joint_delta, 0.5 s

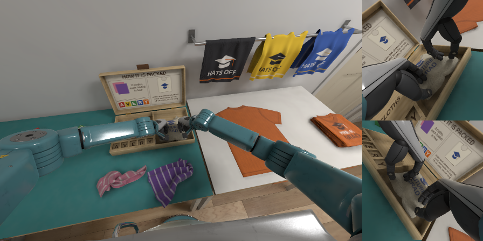R joints 45 21 -61 79 31 -51 32, 533 -68 833, -4 8 -100, 93 38 0, 16, tips 16 32 122, 21 62 124, 4 64 124. L joints 67 19 -98 77 33 -43 68, 532 34 833, -3 -8 -100, -95 31 0, 26, tips 15 -26 125, 21 -67 126, 4 -68 126. Torso joints 379. Base. Head -7 50. Camera 122 -9 1431, 64 -7 -77, -11 -99 0

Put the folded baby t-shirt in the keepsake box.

R498498500494499505499509t499494502i500505501m500502501 L497498500494499504499499t500500500i500500500m500500500 B500500500
